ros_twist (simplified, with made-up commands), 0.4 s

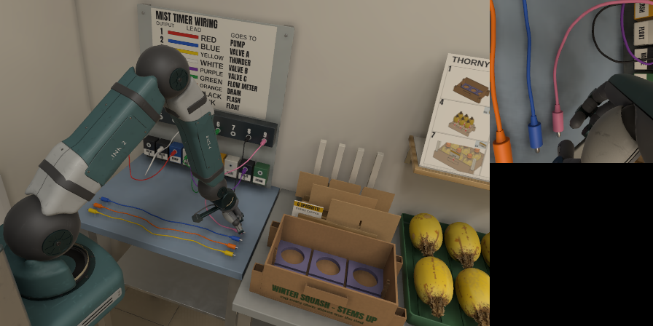R 562 -129 29, 13 -56 -82, 81 54 -24, 9, tips 17 30 106, 17 64 108, 7 44 74. Camera -190 -500 779, 76 39 -52, 50 -86 9

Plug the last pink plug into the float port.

twist: {linear: {x: 0.023, y: 0.022, z: -0.020}, angular: {x: -0.10, y: -0.22, z: 0.14}}
gripper: {position: 0.009}
thumb: {thumb_x: 0.000, thumb_y: 0.000, thumb_z: 0.000}
index: {index_x: 0.000, index_y: 0.000, index_z: 0.000}
middle: {middle_x: 0.000, middle_y: 0.000, middle_z: 0.000}
